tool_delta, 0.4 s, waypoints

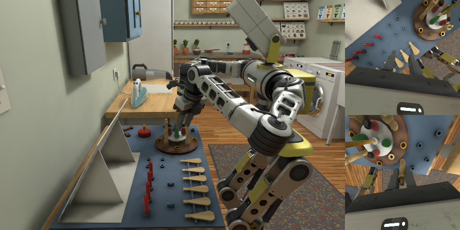R 66 410 1147, 0 100 1, -41 -1 91, 17. L 39 344 810, -23 94 26, 76 0 65, 33. Base. Camera 562, 0 35 94, 100 0 0

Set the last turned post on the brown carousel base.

R515462506501499517484 L500500500 B500500500
